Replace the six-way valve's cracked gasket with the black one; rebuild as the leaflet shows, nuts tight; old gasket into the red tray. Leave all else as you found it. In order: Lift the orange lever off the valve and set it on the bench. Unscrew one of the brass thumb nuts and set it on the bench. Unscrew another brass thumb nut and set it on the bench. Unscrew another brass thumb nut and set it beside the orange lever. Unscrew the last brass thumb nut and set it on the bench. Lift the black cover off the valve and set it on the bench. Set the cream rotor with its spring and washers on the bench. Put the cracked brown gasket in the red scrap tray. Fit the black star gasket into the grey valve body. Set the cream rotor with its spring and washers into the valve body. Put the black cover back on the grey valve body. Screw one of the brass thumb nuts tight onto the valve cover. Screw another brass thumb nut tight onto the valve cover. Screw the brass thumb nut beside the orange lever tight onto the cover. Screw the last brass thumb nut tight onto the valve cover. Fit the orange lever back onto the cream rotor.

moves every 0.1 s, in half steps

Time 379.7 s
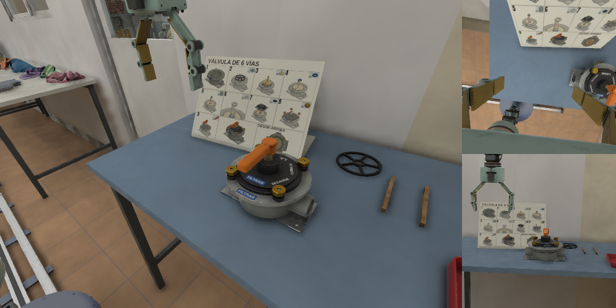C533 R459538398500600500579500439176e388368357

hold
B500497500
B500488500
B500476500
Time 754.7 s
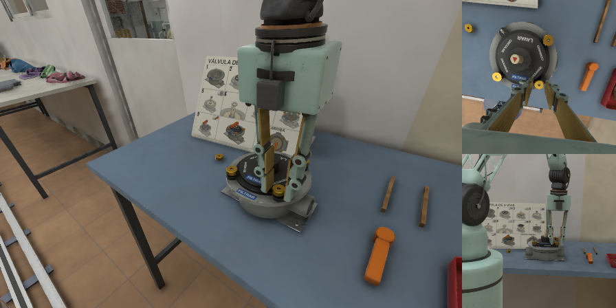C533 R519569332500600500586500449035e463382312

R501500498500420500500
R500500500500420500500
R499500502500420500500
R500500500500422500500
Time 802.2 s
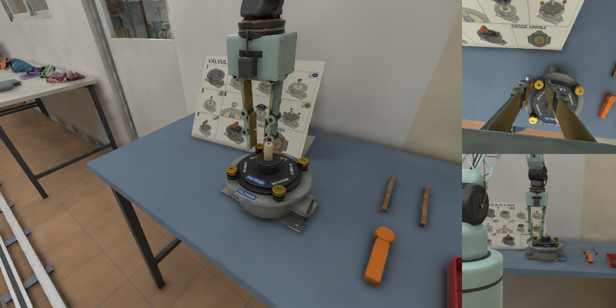C533 R514569373500600500584500446035e458388336

R500500500500420500500
R500500500500422500500
R500500500500420500500
R500500500500420500500
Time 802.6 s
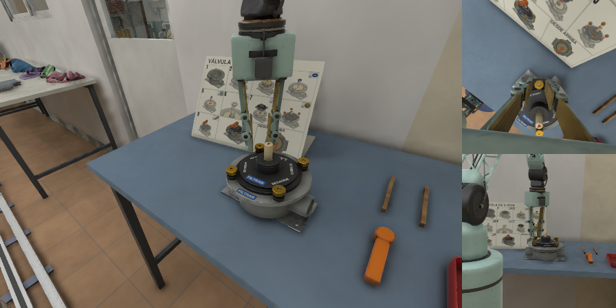C533 R515569373500600500600500505035e458388336

R500500500500420500500
R500500500500422500500
R500500500500422500500
R500500500500436500500
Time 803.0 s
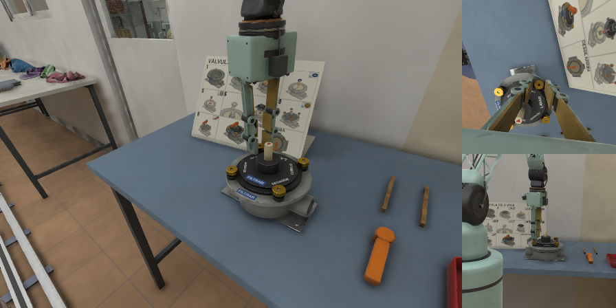C533 R515569373500600500580500560035e458388336

R500500500500456500477
R500500500500478500500
R500500500500492500500
hold
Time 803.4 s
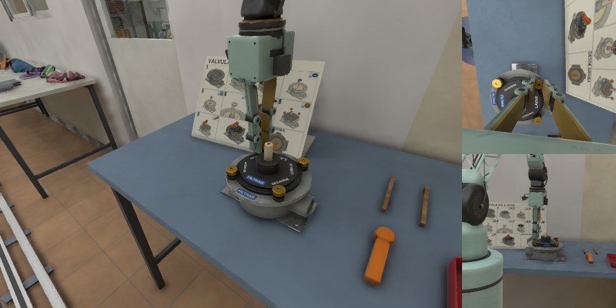C533 R515569373500600500570500572022e458388336

hold
hold
R500500500500502500500
R500500500500512500500
R500500500500526500500
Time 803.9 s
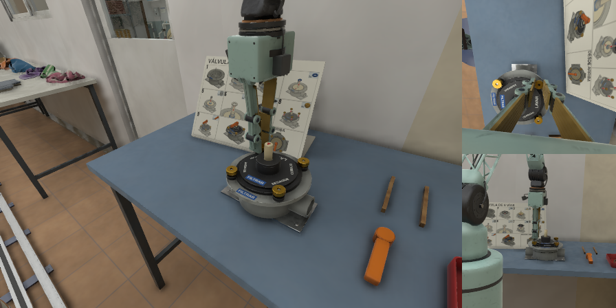C533 R515569373500600500572500569022e458388336

R500500500500548500500
R500500500500570500500
R500500500500578500500
R500500500500580500500
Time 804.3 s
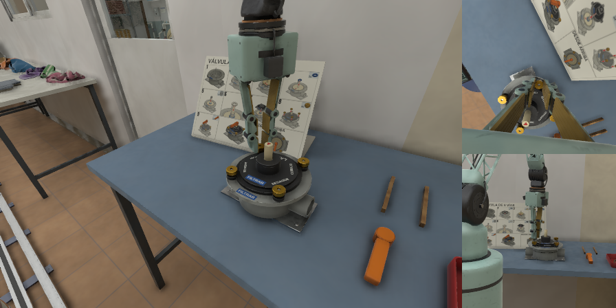C533 R515569373500600500596500528022e458388336

R500500500500580500500
R500500500500580500500
R500500500500578500500
R500500500500578500500
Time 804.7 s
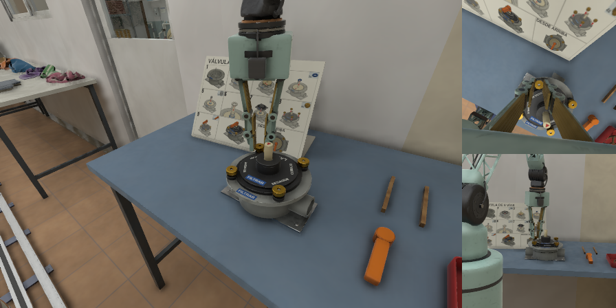C533 R514569373500600500595500468022e458388336

R500500500500580500500
R500500500500580500500
R500500500500580500500
R500500500500580500500
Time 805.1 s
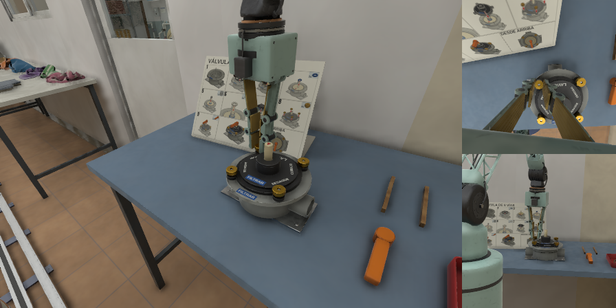C533 R514569373500600500559500419022e458388336

R500500500500580500500
R500500500500580500500
R500500500500580500500
R501500498500578500500
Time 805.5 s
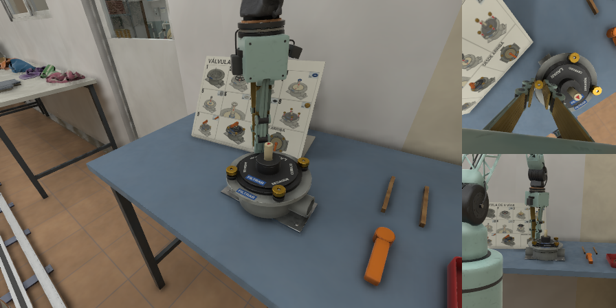C533 R514569373500600500502500400022e458388336

R501500498500578500500
R501500498500580500500
R500500500500580500500
R500500500500580500500
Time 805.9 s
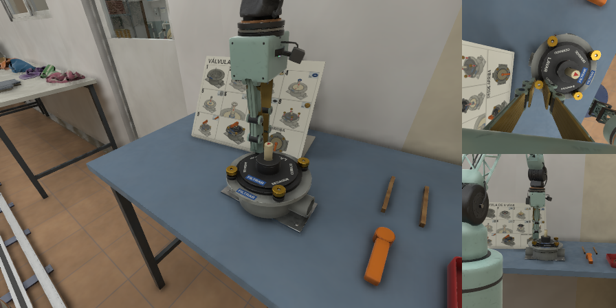C533 R514569373500600500444500417022e458388336

R501500498500580500500
R501500498500580500500
R501500498500580500500
R501500498500580500500
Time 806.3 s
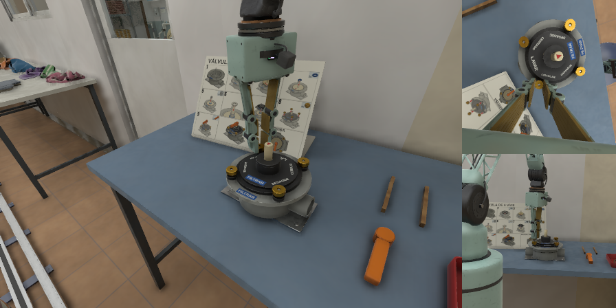C533 R514569373500600500407500464022e458388336

R501500498500580500500
R501500498500578500500
R501500498500578500500
R501500498500580500500
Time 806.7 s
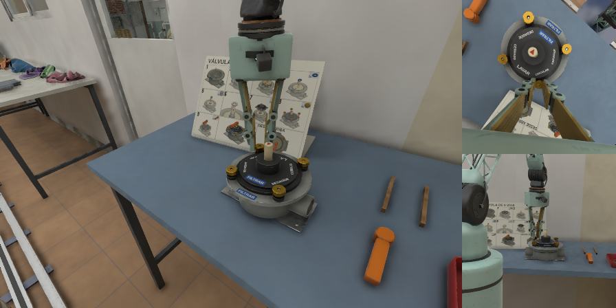C533 R514569373500600500403500524022e458388336

R501500498500580500500
R501500498500566500500
R501500498500546500500
R501500498500526500500
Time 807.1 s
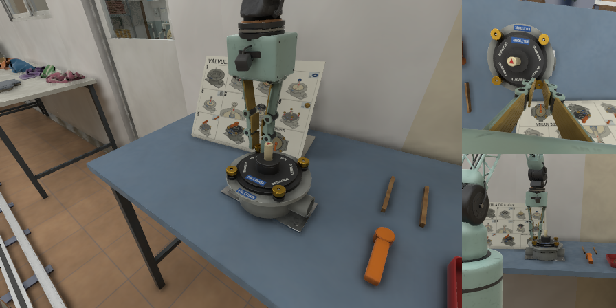C533 R515569373500600500426500567022e458388336

hold
hold
R501500498500498500513
hold
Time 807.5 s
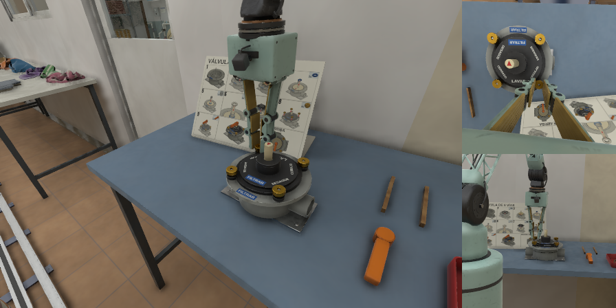C533 R515569373500600500429500570022e458388336

hold
hold
hold
R499500502500490500500
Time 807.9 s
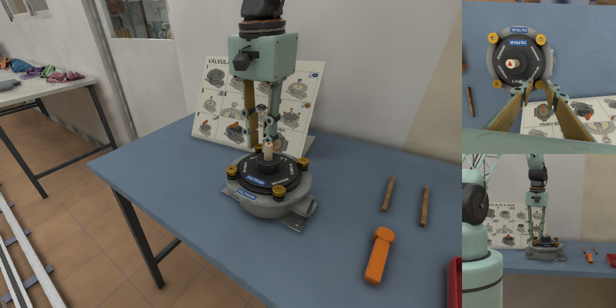C533 R515569373500600500428500569035e458388336

R499500502500476500500
R500500500500454500500
R500500500500432500500
R500500500500422500500
